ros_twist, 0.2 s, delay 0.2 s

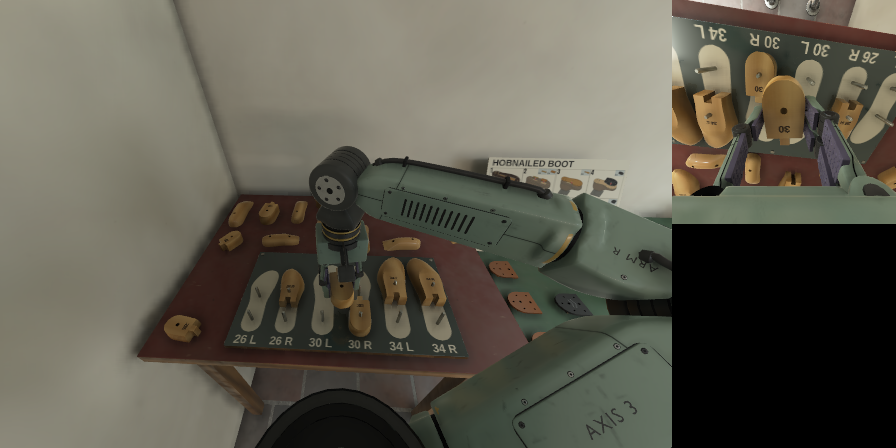R 520 4 949, 1 -1 -100, -12 99 -1, 47. Base. Camera 240 4 1352, 76 3 -65, 4 -100 0

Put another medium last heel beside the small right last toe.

twist: {linear: {x: -0.013, y: 0.015, z: -0.050}, angular: {x: -0.04, y: -0.01, z: -0.05}}
gripper: {position: 0.038}
cmd_vel: {linear: {x: 0.000, y: 0.000}, angular: {z: 0.00}}
